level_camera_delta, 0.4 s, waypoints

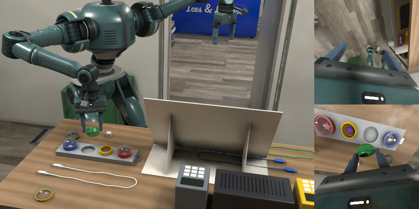R -233 625 1093, 0 100 -1, -98 0 -21, 50. L 302 397 1506, 0 100 0, -73 0 -69, 110. Base. Camera 1492, 0 43 90, 100 -1 0

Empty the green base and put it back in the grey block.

R495500483538482512498 L500500500 B500500500
